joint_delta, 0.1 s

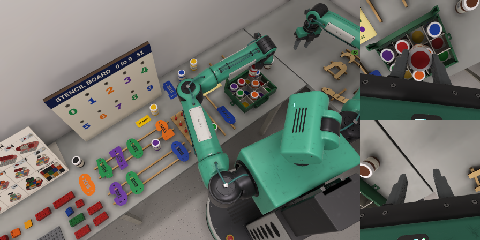R joints 93 71 -91 90 -89 92 -146, 581 -521 142, 0 0 -100, -26 -97 0, 48. L joints 90 -7 -82 81 76 -90 59, 551 -207 183, 23 -11 -97, -47 -88 -1, 40. Torso joints 573. Base. Camera -45 404 1221, 43 -14 -89, -42 -90 -7

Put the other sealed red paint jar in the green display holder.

R509500495501501505501500 L499439491439500525455494 T495 B500500500
